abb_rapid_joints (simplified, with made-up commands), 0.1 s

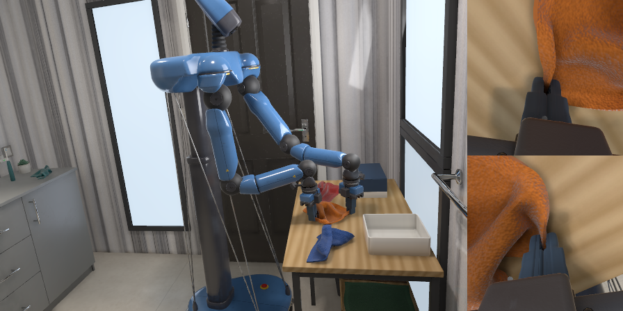R joints -16 -3 106 3 -100 37, 411 -110 22, 4 6 -100, -35 -94 -7, 4. L joints -27 34 54 -1 -91 -103, 565 -23 22, -3 4 -100, -77 64 5, 5. Torso joints 708. Base. Camera 639 -1604 712, -34 91 -25, 94 32 -11
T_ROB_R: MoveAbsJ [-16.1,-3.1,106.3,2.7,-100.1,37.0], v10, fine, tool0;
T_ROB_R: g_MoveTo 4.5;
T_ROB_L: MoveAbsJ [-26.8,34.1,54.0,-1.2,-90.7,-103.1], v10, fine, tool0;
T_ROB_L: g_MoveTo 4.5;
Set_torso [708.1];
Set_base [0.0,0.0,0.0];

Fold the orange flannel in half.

T_ROB_R: MoveAbsJ [-17.8,-4.3,111.2,0.3,-101.7,33.6], v200, fine, tool0;
T_ROB_R: g_MoveTo 4.2;
T_ROB_L: MoveAbsJ [-27.0,29.2,65.8,-2.9,-92.7,-104.2], v500, fine, tool0;
T_ROB_L: g_MoveTo 4.1;
Set_base [0.0,0.1,0.0];
